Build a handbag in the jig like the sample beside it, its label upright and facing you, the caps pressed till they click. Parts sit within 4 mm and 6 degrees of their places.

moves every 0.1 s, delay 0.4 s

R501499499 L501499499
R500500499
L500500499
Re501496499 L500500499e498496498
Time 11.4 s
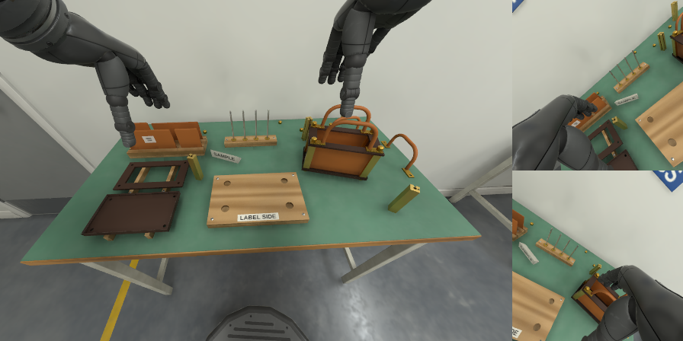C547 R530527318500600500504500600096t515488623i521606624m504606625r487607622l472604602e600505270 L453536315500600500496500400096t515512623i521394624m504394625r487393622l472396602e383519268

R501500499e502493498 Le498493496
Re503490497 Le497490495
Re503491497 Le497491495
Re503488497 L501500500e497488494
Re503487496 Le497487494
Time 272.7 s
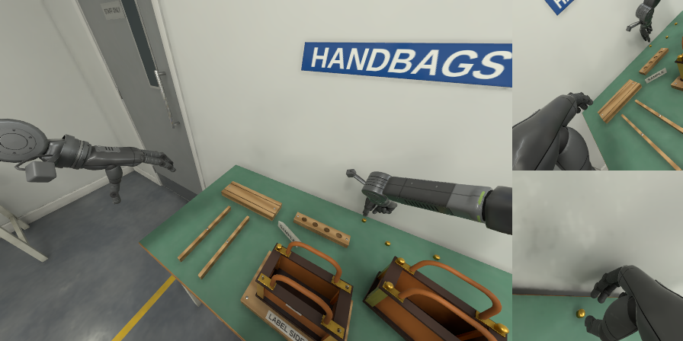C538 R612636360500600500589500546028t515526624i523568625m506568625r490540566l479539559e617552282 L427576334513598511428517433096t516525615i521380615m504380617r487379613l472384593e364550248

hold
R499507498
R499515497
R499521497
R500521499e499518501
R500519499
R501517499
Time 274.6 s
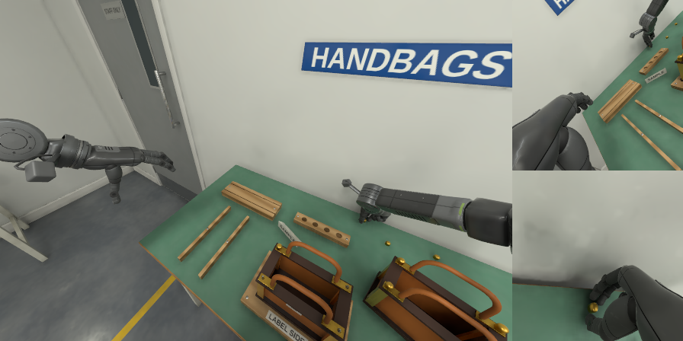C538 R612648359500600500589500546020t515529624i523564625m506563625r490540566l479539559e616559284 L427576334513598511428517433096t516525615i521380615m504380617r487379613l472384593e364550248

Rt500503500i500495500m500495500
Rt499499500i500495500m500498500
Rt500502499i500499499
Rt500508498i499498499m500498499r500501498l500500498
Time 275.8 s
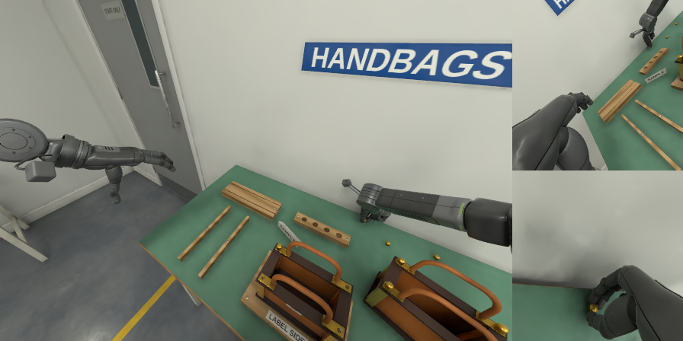C538 R612648359500600500589500546009t515533624i524557625m506556625r490540562l479540556e616559284 L427576334513598511428517433096t516525615i521380615m504380617r487379613l472384593e364550248

R497479497
R493463492r500501499l500501499
R486451485
R481445479e513474483
R478443477e512473482
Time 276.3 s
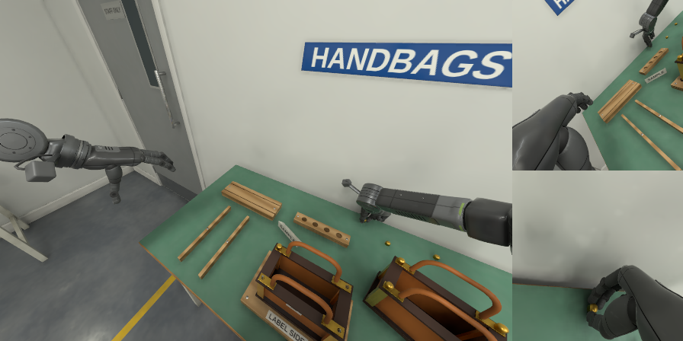C538 R612647359500600500589500546009t515533624i524557625m506556625r490541559l479540553e616559284 L427576334513598511428517433096t516525615i521380615m504380617r487379613l472384593e364550248

R478444476500500500500e510475483 Le500499499
R478444476e508477484
R479445476e506480486
R478444477e504479488
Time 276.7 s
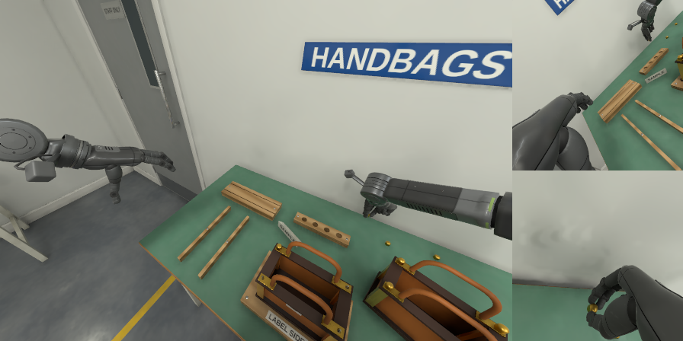C538 R606628354500600500589500546009t515533624i524557625m506556625r490542558l478541552e621549277 L427576334513598511428517433096t516525615i521380615m504380617r487379613l472384593e364549248

R478444476e502480490
R478443476e500477491
R478444476
R478444477
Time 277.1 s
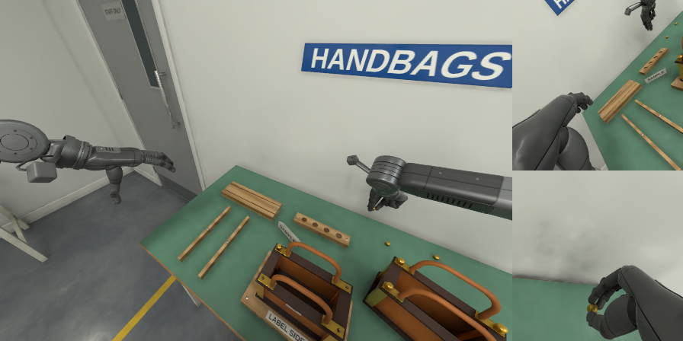C537 R599610346500600501589499546009t515533624i524557625m506556625r490542558l478541552e623543273 L427576334513598511428517433096t516525615i521380615m504380617r487379613l472384593e364550248

R478445478e494475496
R480448479e491468494
R483457482e490465492
R488470487e491471492
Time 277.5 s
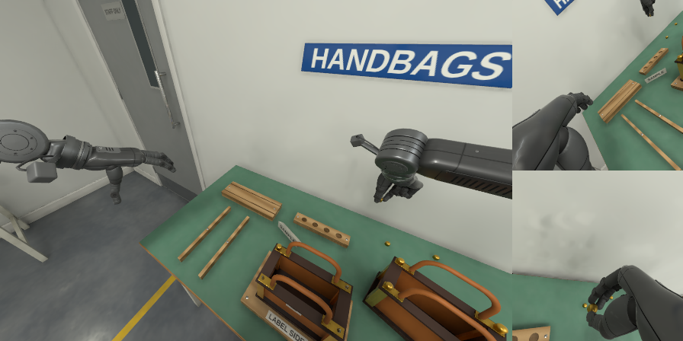C537 R591589337500600501589499546009t515533624i524557625m506556625r490542558l478541552e624535269 L427576334513598511428517433096t516525615i521380615m504380617r487379613l472384593e364550249

R493482493
R498492497t502507498m500497499r499501499
hold
hold
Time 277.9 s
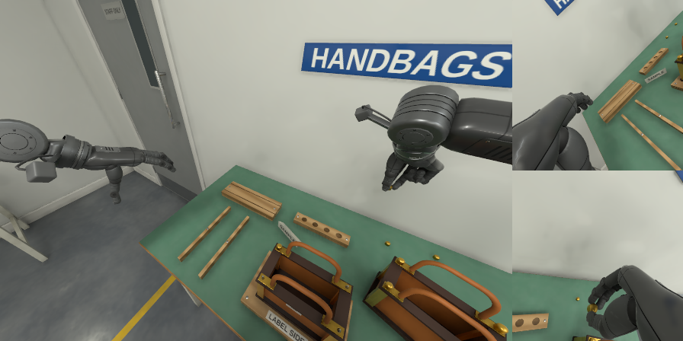C537 R583569329500600501589499546009t515533624i524557625m506556625r490542558l478541552e621522266 L427576334513598511428517433096t516525615i521380615m504380617r487379613l472384593e364549249

hold
hold
hold
R500500500
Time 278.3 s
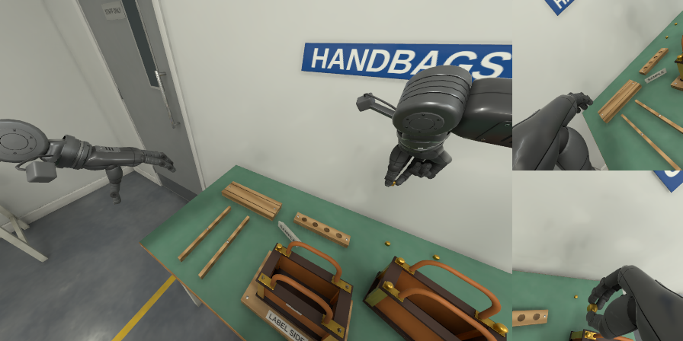C537 R581566327500600500589500546009t516533624i524557625m507556625r490542557l478541552e620520265 L427576334513598511428517433096t516525615i521380615m504380617r487379613l472384593e364550249

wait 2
R501500500
hold
R501500500
B499500500
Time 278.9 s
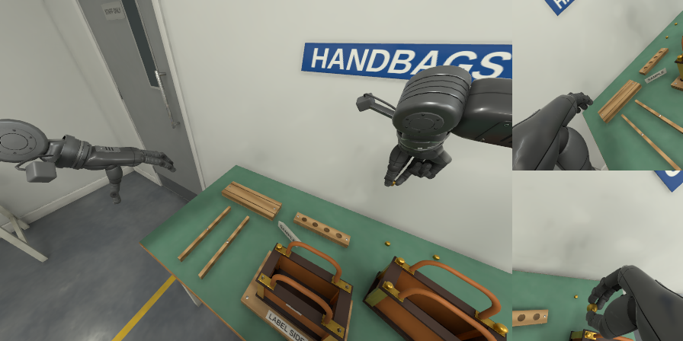C537 R581566327500600500589500546009t516533624i524558626m507556625r489542557l478541552e620520265 L427576334513598512428517433096t516525615i521380615m504380617r487379613l472384593e364550249

B493496500
B482488500
B469479500
B458472499
B451468499
B448465499
B450467500
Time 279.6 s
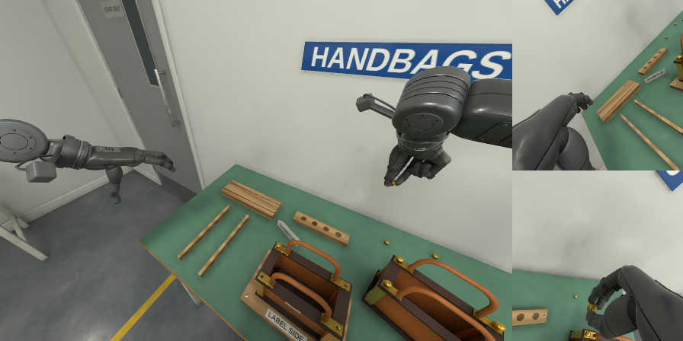C538 R582566327501600500589500546009t516533624i524558626m507556625r489542557l478541552e621520263 L427577333514598511428517433096t516525615i521380615m504380617r487379613l472384593e365549246

Rt500507498 B456470499
B466477499
B477485500
B490494500
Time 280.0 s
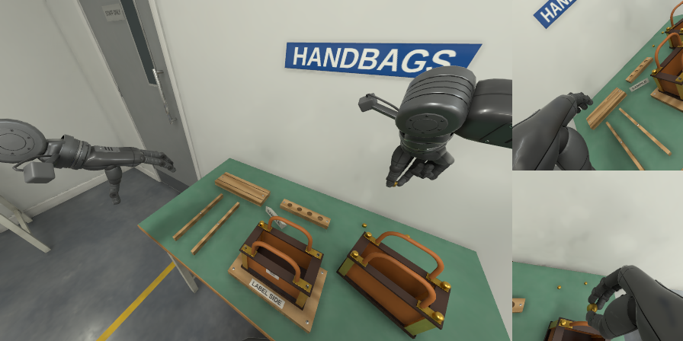C537 R582566327500600501589500546009t516533624i524558626m507556625r489542557l478541552e620521265 L427575333513598512428518433096t516525615i521380615m504380617r487379613l472384593e363550249

hold
hold
hold
hold
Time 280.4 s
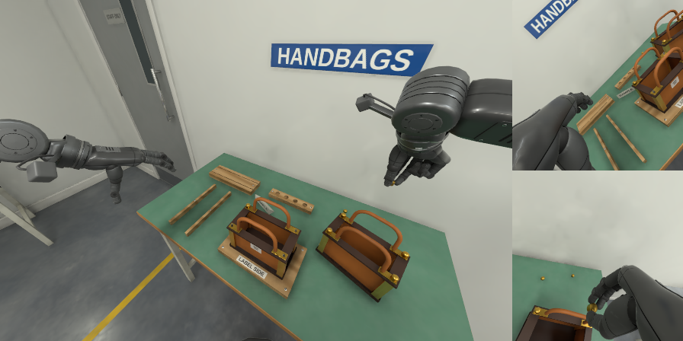C537 R581566328500600501589500546009t516533624i524558626m507556625r489542557l478541552e619520267 L426575334513598512428517433096t516525615i521380615m504380617r487379613l472384593e363550251

hold
hold
hold
hold
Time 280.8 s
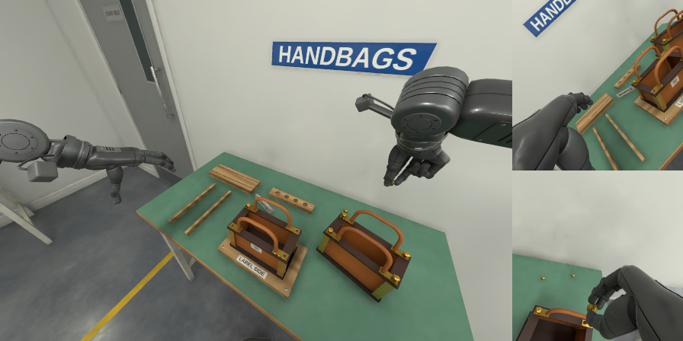C538 R581566327500600500589500546009t516533624i524558626m507556625r489542557l478541552e620520265 L427576334513598511428517433096t516525615i521380615m504380617r487379613l472384593e364549248

hold
R490502500500496500500
R479504500500492500500
R463507501500486500500
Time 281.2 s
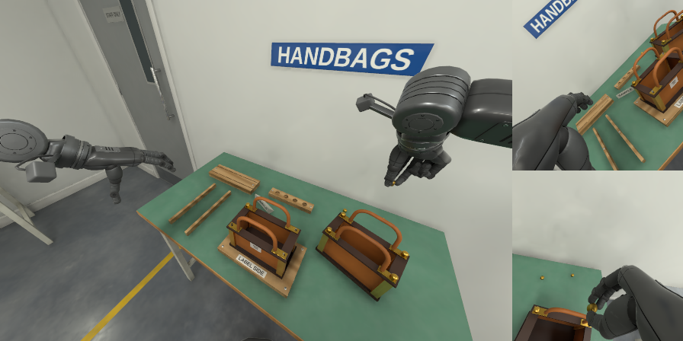C537 R581566328500600500589500546009t516533624i524558626m507556625r489542557l478541552e620520266 L427576334513598512428517433096t516525615i521380615m504380617r487379613l472384593e364550249

R452509502500482500500
R445511502500479500500e478490522
R442512502500479500500e474490525
R443512502500479501500e472492525
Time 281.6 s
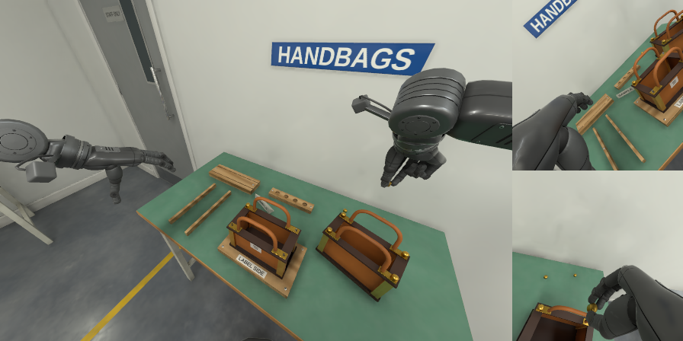C537 R576567328500600500585500552009t516533624i524558626m507556625r489542557l478541552e617519268 L427576334513598512428517433096t516525615i521380615m504380617r487379613l472384593e364550249

R442512502500478501500e471495526
R443512502500478501500e470497525
R442512502500478500500e468498526
R443512502500478501500e467501525
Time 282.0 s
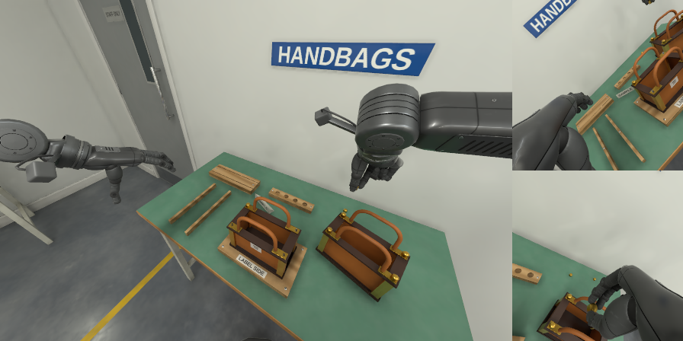C538 R556571328501600500569499572009t516533624i524558626m507556625r489542557l478541552e608516278 L427576334513598512428517433096t516525615i521380615m504380617r487379613l472384593e364550249

R443512502500478501500e466502524
R443512502500478501500e465503522
R443512502500478501500e464505521
R443511502500478501500e464507520
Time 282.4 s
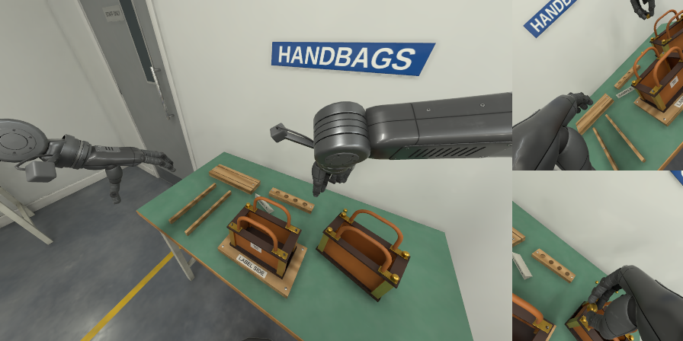C538 R533576329501600500546500589009t516533624i524558626m507556625r489542557l478541552e596515287 L427576334513598511428517433096t516525615i521380615m504380617r487379613l472384593e364549248

R443511502501478501500e463509519
R444512502501478501500e463509517
R446514502500479500500
R453520502500481500500
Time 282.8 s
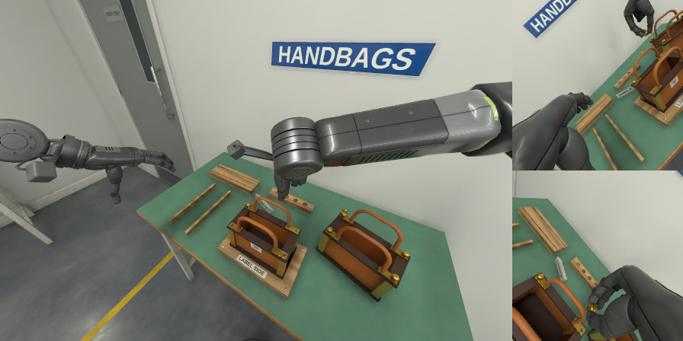C538 R514581330501600500522500598009t516533624i524558626m507556625r489542557l478541552e586516294 L427576334513598511428517433096t516525615i521380615m504380617r487379613l472384593e364549248

R461529501500484501500
R475541500501490501500
R488548500e484527512
R497545500e489523509
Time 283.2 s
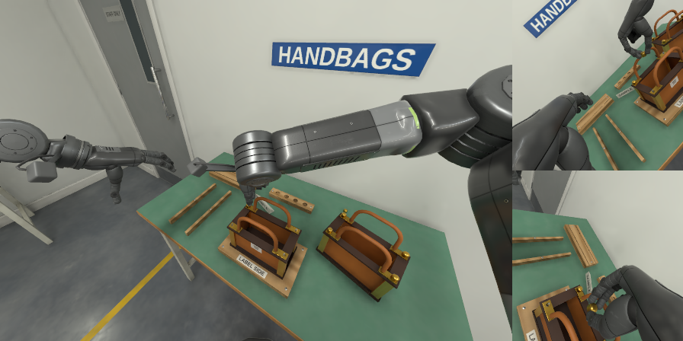C537 R490587331501600499490501599009t516533624i524558626m507556625r489542557l478541552e569521302 L427576334513598512428517433096t516525615i521380615m504380617r487379613l472384593e364549249

R501534500500500501500
R501518499
hold
hold
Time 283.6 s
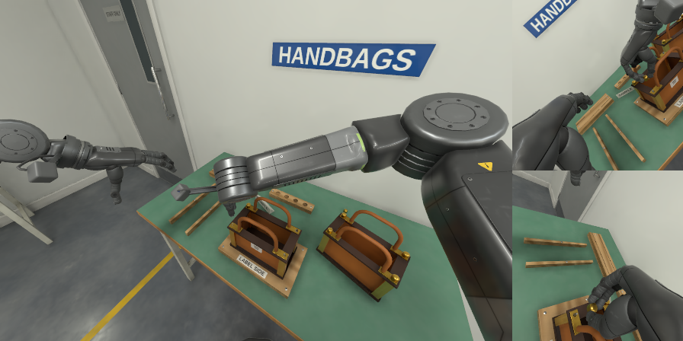C538 R481603331500600500478500598009t516533624i524558626m507556625r489542557l478541552e562531306 L427576334513598511428517433096t516525615i521380615m504380617r487379613l472384593e364549249

hold
hold
hold
R502498500
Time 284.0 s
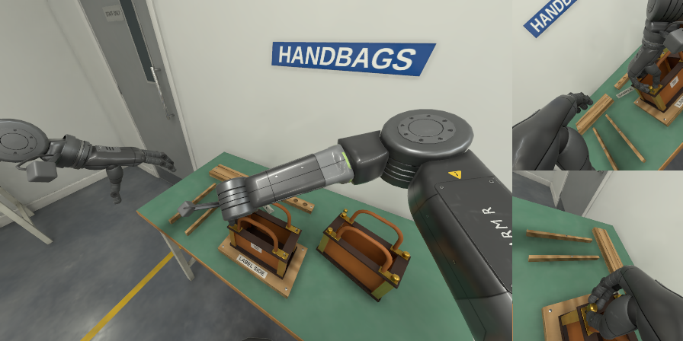C538 R480609331500600500478500597009t516533624i524558626m507556625r489542557l478541552e561534307 L427576334513598512428517433096t516525615i521380615m504380617r487379613l472384593e364549249

hold
R502498499
hold
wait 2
R502502499
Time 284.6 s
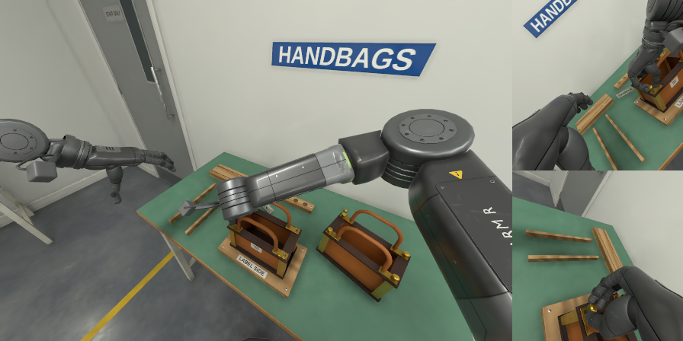C538 R481609331500600500478500598009t516533624i524558626m507556625r489542557l478541552e562534307 L427576334513598511428517433096t516525615i521380615m504380617r487379613l472384593e364549249

R502504499
R502506499
R501505499
R501505499
R501504500
R501503500
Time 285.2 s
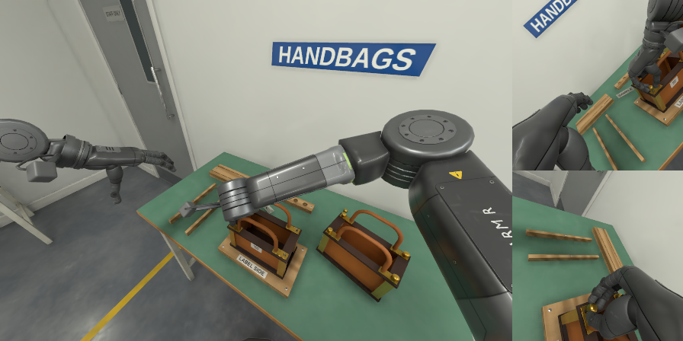C538 R481610331500600500478500598009t516533624i524558626m507556625r489542557l478541552e562534307 L427576334513598511428517433096t516525615i521380615m504380617r487379613l472384593e364549249

hold
hold
hold
Rt500505499m500498500
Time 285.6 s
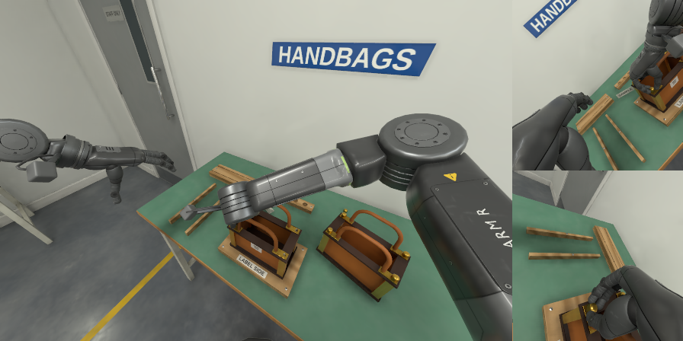C538 R481612331500600500478500597009t516533624i524558626m507556625r489542557l478541552e562536308 L427576334513598511428517433096t516525615i521380615m504380617r487379613l472384593e364549249

Rt500502500i500499500m500499500
Rt500499500i500501500m500501500
Rt500499500i500501500
Rt500498500i500502500m500502500
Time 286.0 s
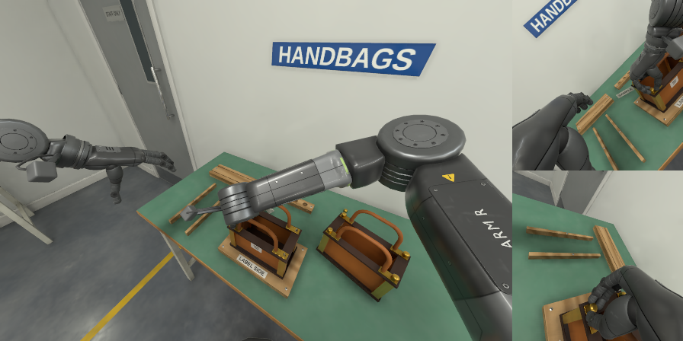C538 R481613331500600500478500598009t516533624i524558626m507556625r489542557l478541552e562536308 L427576334513598511428517433096t516525615i521380615m504380617r487379613l472384593e364549249

Rt500498500i500503500m500503500
Rt500495500i500507500m500507500r500499501l500500501
Rt500493500i500509500m500511500r500498503l500500503
Rt500495500r501497504l500500503
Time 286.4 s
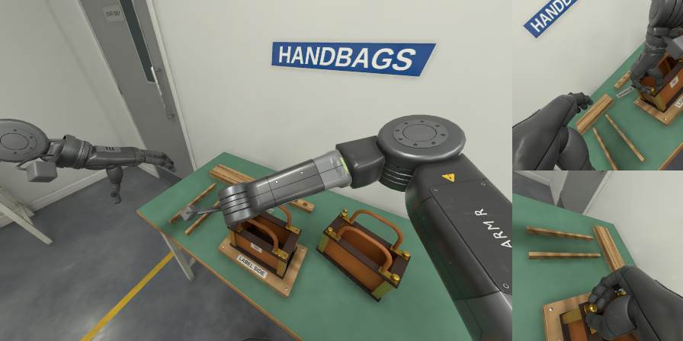C538 R481612331500600500478500598012t516531624i524559626m507557625r489542557l478541552e562536308 L427576334513598511428517433096t516525615i521380615m504380617r487379613l472384593e364549249

Rt500498500r500499506l501498505
Rr500500504
Rr500501503l501499503
R501497500r500500502
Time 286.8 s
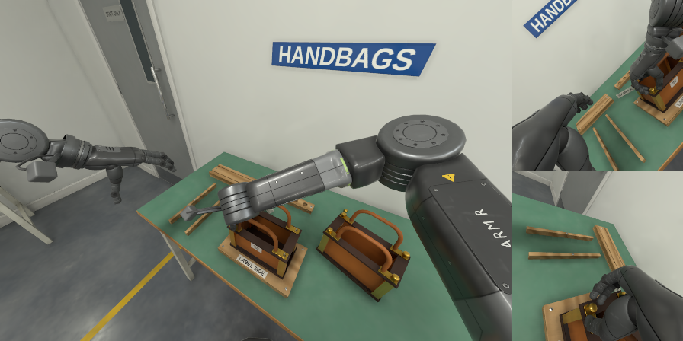C538 R481612331500600500478500598029t515525624i524568626m507568625r490540560l478541555e562536308 L427576334513598511428517433096t516525615i521380615m504380617r487379613l472384593e364549249

R501490502r500500502l500500501
R499483506
R497485512
R496493515e494498500
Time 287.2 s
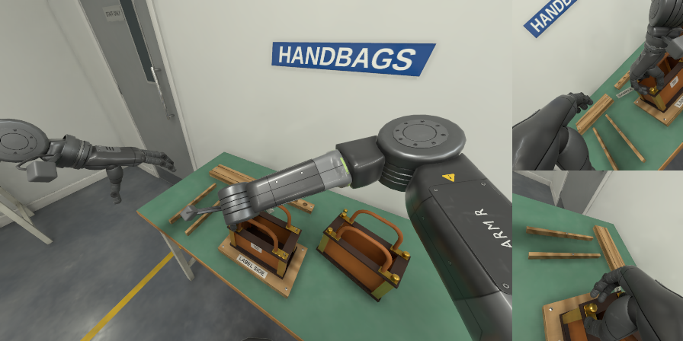C538 R481612331500600500478500598030t515524624i524569626m507570626r490540565l479539559e562536308 L427576334513598511428517433096t516525615i521380615m504380617r487379613l472384593e364549249

R497503512e494502501
R499507506
R501509501
R502508499
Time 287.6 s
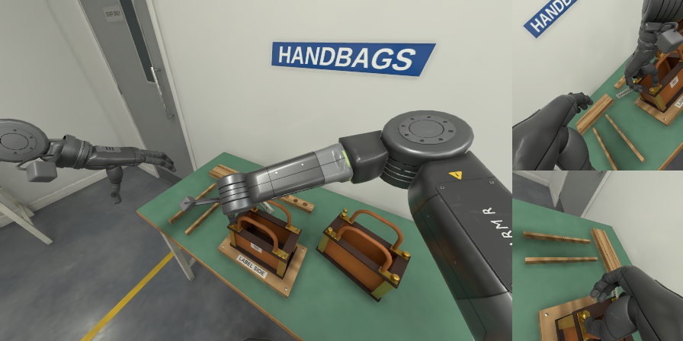C538 R480608335500600500478500598030t515524624i524569626m507570626r490540566l478539559e562534307 L427576334513598512428517433096t516525615i521380615m504380617r487379613l472384593e364549249

R502512499
R502515499
R502515500t499498501
hold
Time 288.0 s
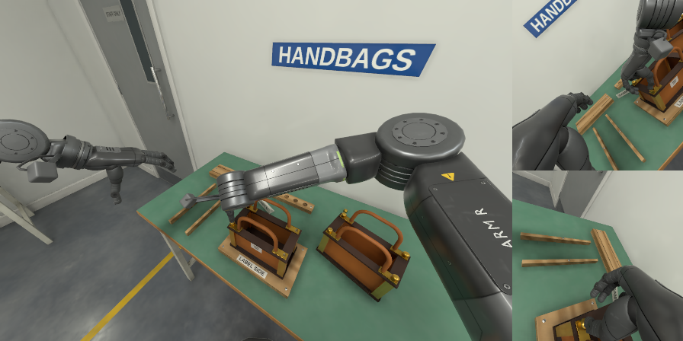C537 R479610337499600500478500597030t515525624i524569626m507570626r490540566l478539559e561535308 L427576334513598512428518433096t516525615i521380615m504380617r487379613l472384593e364549249

hold
Rt500497502
hold
R503507500t501498501i500498500m500498500
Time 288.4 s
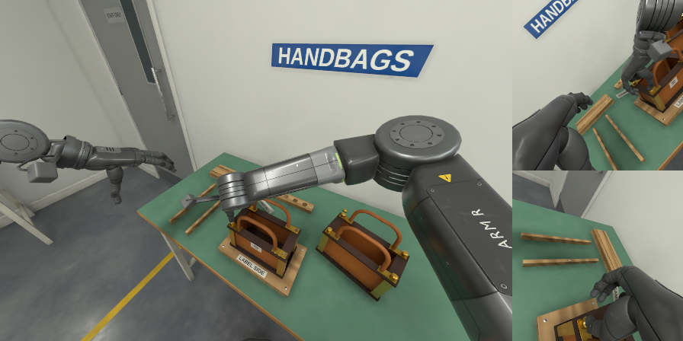C537 R479610338499600500478500597029t515526623i524569626m507570626r490540566l478539559e560536309 L427576334513598512428518433096t516525615i521380615m504380617r487379613l472384593e364550250

R503494500t501499501i500499500m500499500
R503475500e502483495
R502453500e504471491
R505439499
R510437499
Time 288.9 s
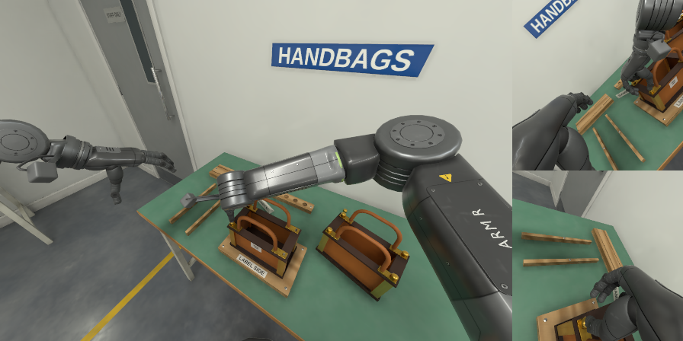C537 R479610337500600499478501598028t515526624i524568626m507569626r490540566l478539559e560536309 L427576334513598512428518433096t516525615i521380615m504380617r487379613l472384593e364550249

R524450502
R542472506e539486487
R557493508
R563506509
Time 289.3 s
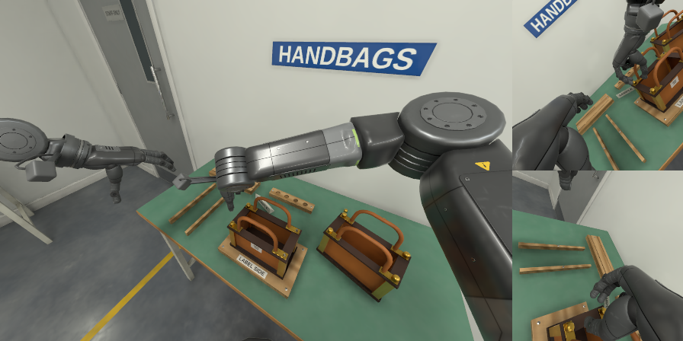C538 R480593337500600500478500598029t515525625i524568626m507569626r490540566l478539559e563527305 L427576334513598511428518433096t516525615i521380615m504380617r487379613l472384593e364549248

R563512508
R562514508
R561513508e549513478
R561513508e546513475
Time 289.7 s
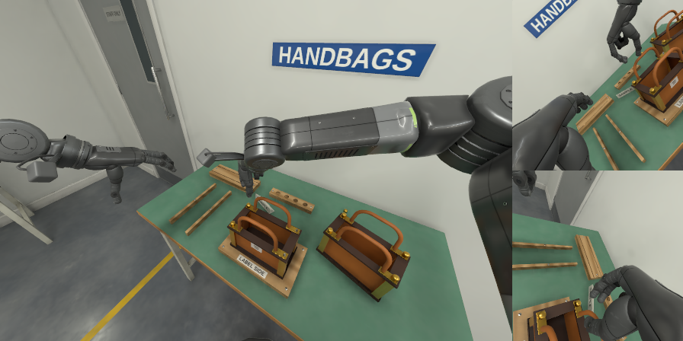C538 R496584339500600500478500598029t515525625i524568626m507569626r490540566l478539559e577522300 L427576334513598512428518433096t516525615i521380615m504380617r487379613l472384593e364549249

R562513509e545515472
R563514508e541517471
R563514509e539518469
R563513509e535516468
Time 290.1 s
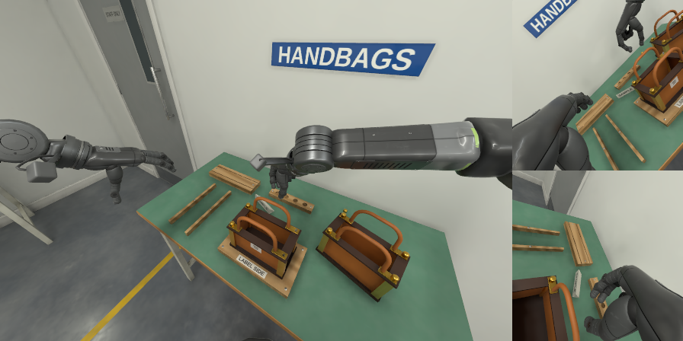C538 R522590343500600500478500597029t515525625i524568626m507569626r490540566l478539559e601529291 L427576334513598511428517433096t516525615i521380615m504380617r487379613l472384593e364550248

R562513509
R563513508
R563514508
R562514508
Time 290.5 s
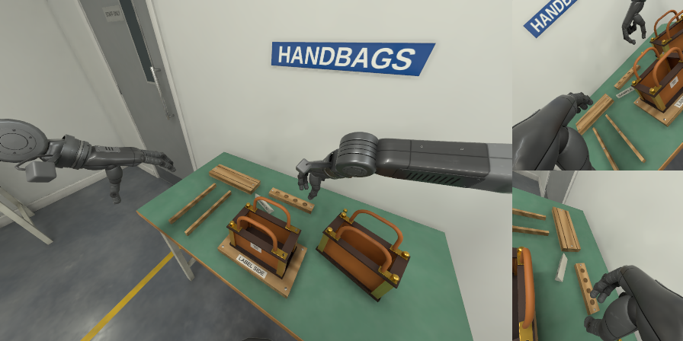C538 R545595347500600500478500597029t515525625i524568626m507569626r490540566l478539559e616535280 L427576334513598511428517433096t516525615i521380615m504380617r487379613l472384593e364550248

R562513509e516513475
R562513509e513509477
R562513509
R561513509
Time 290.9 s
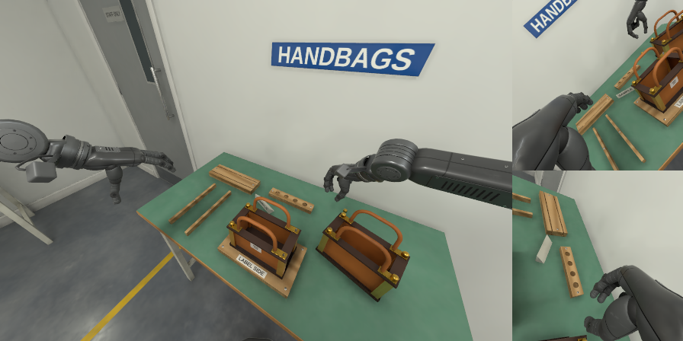C537 R566600350500600500478500597029t515525625i524568626m507569626r490540566l478539559e624540271 L427576334513598512428518433096t516525615i521380615m504380617r487379613l472384593e364550248

R562513509
R562513509
R562513509
R561514509e500507501
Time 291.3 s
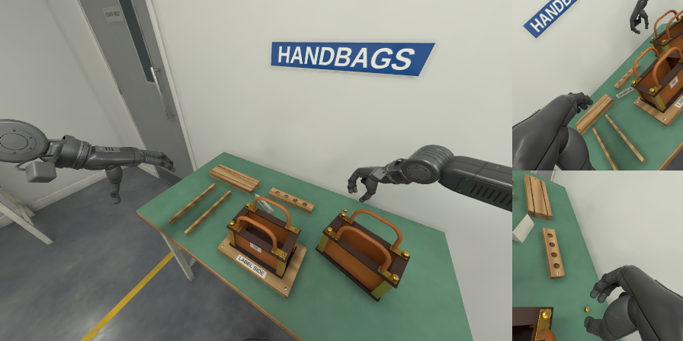C538 R592606354499600500478500598029t515525625i524568626m507569626r490540566l478539559e631546260 L427576334513598512428517433096t516525615i521380615m504380617r487379613l472384593e364550248

R558518508e498507506
R554526508
R542538506
R526548504
